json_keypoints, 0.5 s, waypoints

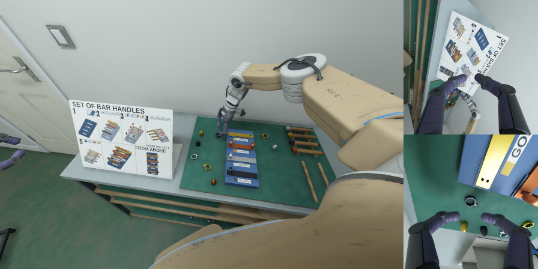R 510 -336 859, 8 24 -97, -94 34 1, 36, tips 0 -27 130, 0 25 131. L 462 272 1130, 55 -51 -67, 77 0 64, 14, tips 0 16 146, 0 -15 147. Base. Head -26 49. Camera 90 -33 1410, 59 -29 -75, -44 -90 0
{"right": {"points": [501.1, -364.4, 974.8, 536.3, -345.6, 858.2, 484.1, -326.5, 858.8], "thumb": [0.0, -26.7, 130.1], "index": [0.0, 25.5, 131.0]}, "left": {"points": [396.7, 333.0, 1210.1, 475.5, 272.3, 1140.9, 449.4, 272.4, 1119.4], "thumb": [0.0, 15.6, 145.8], "index": [0.0, -14.8, 146.7]}, "base": [0.0, 0.0, 0.000], "head": [-0.452, 0.850]}

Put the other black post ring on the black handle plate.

{"right": {"points": [502.2, -360.1, 934.4, 537.1, -344.4, 817.4, 484.9, -326.3, 817.3], "index": [0.0, 25.5, 130.9]}, "left": {"points": [396.7, 333.0, 1210.2, 475.4, 272.2, 1140.9, 449.4, 272.3, 1119.5], "thumb": [0.0, 15.7, 145.8], "index": [0.0, -14.6, 146.9]}}
